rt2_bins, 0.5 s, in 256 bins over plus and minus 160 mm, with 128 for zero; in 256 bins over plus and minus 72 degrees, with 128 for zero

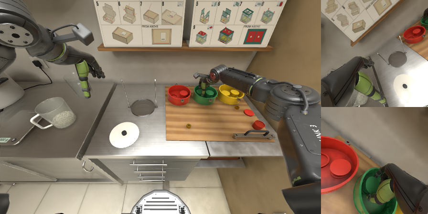R 711 -275 67, -1 0 -100, 100 -2 -1, 32, tips 15 13 124, 15 77 125, 6 44 66, -10 42 59, -21 41 54. L 433 229 316, 0 0 -100, -100 0 0, 96, tips 15 12 123, 21 -106 124, 4 -106 125, -13 -107 122, -28 -104 102. Base. Head 0 46. Camera 105 0 541, 69 0 -72, 0 -100 0

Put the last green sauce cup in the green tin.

0 128 128 118 128 128 128 209 128 128 128 128 128 128 128 128 128 128 128 128 128 128 128 128 128 128 128 128 128 0 128 128 128 128 128 128 128 128 128 128 128 128 128 128 128 128 128 128 128 128
